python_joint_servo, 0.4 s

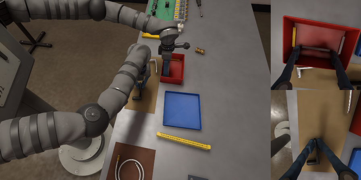R joints 69 -10 -90 55 -139 97 -51, 530 139 15, 0 0 -100, 100 -4 0, 8. L joints 68 25 -76 53 -137 91 -16, 692 238 29, 10 -3 -100, -28 -96 0, 109. Camera 505 -292 733, -1 49 -87, 100 -7 -5
right.servo_j([1.198, -0.170, -1.572, 0.960, -2.426, 1.696, -0.892])
right.gripper.move(0.008)
left.servo_j([1.188, 0.435, -1.323, 0.929, -2.383, 1.586, -0.274])
left.gripper.move(0.109)

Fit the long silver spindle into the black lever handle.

right.servo_j([1.197, -0.171, -1.572, 0.957, -2.426, 1.694, -0.893])
right.gripper.move(0.000)
left.servo_j([1.266, 0.255, -1.387, 0.604, -2.327, 1.664, -0.555])
